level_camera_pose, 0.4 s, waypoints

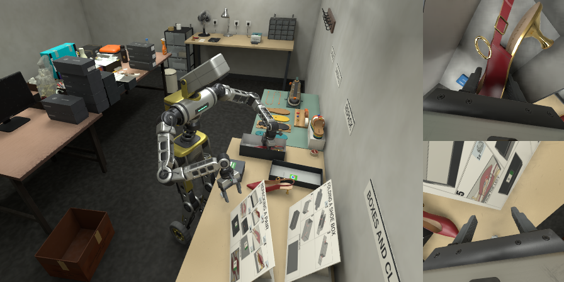R 97 995 882, 25 95 -20, -79 8 -60, 75. L 354 1100 1376, -12 99 7, 19 10 -98, 51. Base. Camera 1141, -1 59 81, 100 1 0
R524749471525595480421508440075 L588775594488599507519510402051 B500500500

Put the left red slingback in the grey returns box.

L589769594488599507519510402051
